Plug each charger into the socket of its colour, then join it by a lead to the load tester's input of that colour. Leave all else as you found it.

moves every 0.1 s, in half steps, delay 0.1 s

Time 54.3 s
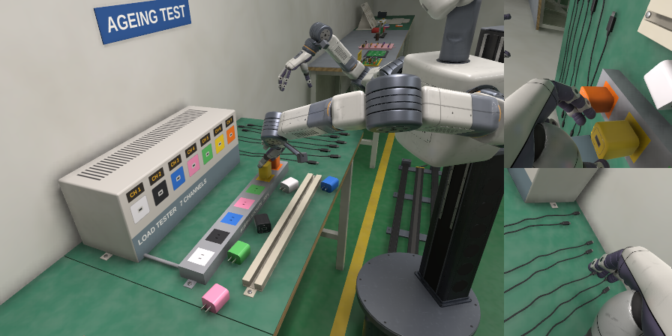C528 R539596599500600500401500484096t515488623i521606624m504606625r487607622l472604602e618603627 L504624493454583531446501416048t514485624i523422625m506421625r490460562l478460556e563553405

L497482500490500484500r500500502e494490523
L498490499r500500502e496498512
Lr500500502e498500506
L500498500498500499500r500500502
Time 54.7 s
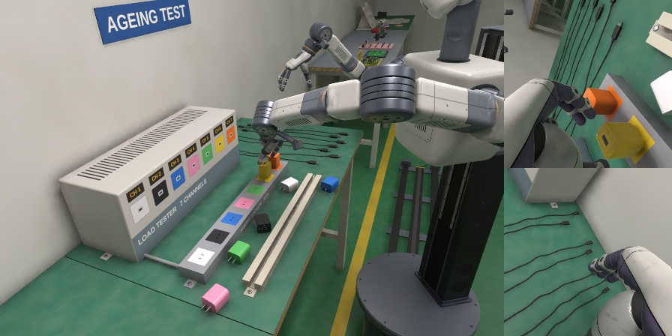C528 R539597599500600500401500484096t515488623i521606624m504606625r487607622l472604602e618603627 L504621493462589525446501416048t514485624i523422625m506421625r490460564l479461559e562550410

hold
hold
hold
L499502502498500496500t501488500i500512500m500512500
L496502502493500489500e492512514
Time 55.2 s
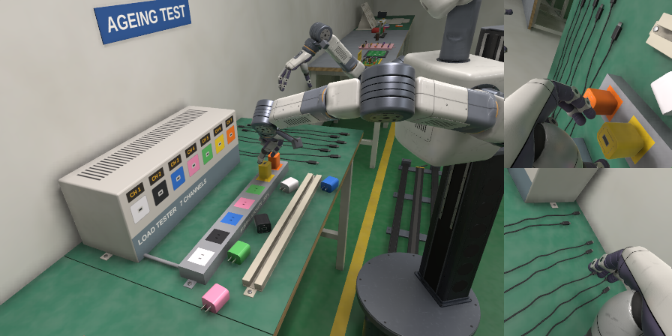C528 R539596599500600500401500484096t515488623i521606624m504606625r487607622l472604602e618603627 L504621493462589525446500416048t514485624i523422625m506421625r490460566l479461559e562549411

L496500502490500484500t500489500i500512500m500512500
L494500501486500479500t500490500i500511500m500512500
L493502502484500478500t500491500i500505500m500505500e484518543
L493502502483500476500t500492500i500505500m500506500
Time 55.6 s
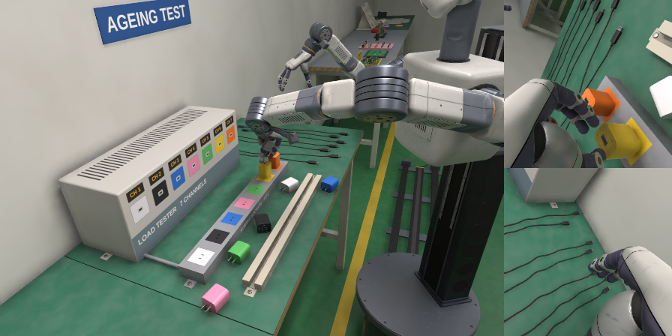C528 R539596599500600500401500484096t515488623i521606624m504606625r487607622l472604602e618603627 L503621493471594519446501416022t515472624i524436625m506436626r490460566l479461559e560551415

L492502501484500475500t500497500i500503500e485528549
L493500502484500475500t500498499i500502499m500503499
L494502501484500478500t501486495i499508497m499508496r500500498l500499498e486532550
L496502502485500480500t500495498i500503499m500503498r500500499l500499500
